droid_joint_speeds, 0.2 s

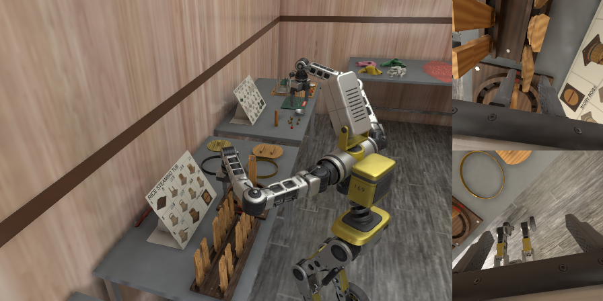R joints 135 23 -123 52 -50 106 -158, 516 -232 402, 0 0 -100, 0 -100 0, 110. L joints 93 81 -83 107 -87 100 -34, 377 409 174, 0 1 -100, 86 51 0, 34. Torso joints 387. Base. Camera -597 1200 1117, 68 -54 -50, -64 -77 -4

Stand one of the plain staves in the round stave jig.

[0.00, 0.00, 0.00, 0.01, 0.00, 0.00, 0.00, 0.00, -0.18, 0.04, -0.09, 0.05, -0.10, -0.25, 0.00, 0.69, 0.000, 0.000, 0.000, 0.00]
